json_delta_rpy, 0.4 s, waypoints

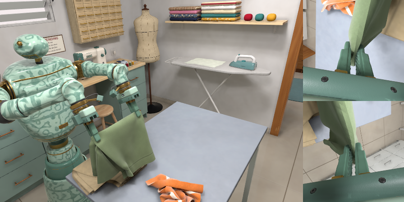R 678 -113 1131, 47 1 -88, 88 1 47, 7. L 679 116 1129, 47 1 -88, -88 -1 -47, 10. Base. Camera 1286 -473 1598, -59 68 -43, 77 63 -5

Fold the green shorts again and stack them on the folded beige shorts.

{"right": {"position": {"x": 40.4, "y": 1.6, "z": -18.2}, "rotation": {"roll": 0.0, "pitch": -5.2, "yaw": 0.0}}, "left": {"position": {"x": 40.1, "y": 2.1, "z": -17.4}, "rotation": {"roll": 0.0, "pitch": -5.3, "yaw": 0.0}, "grip": 0.05}}
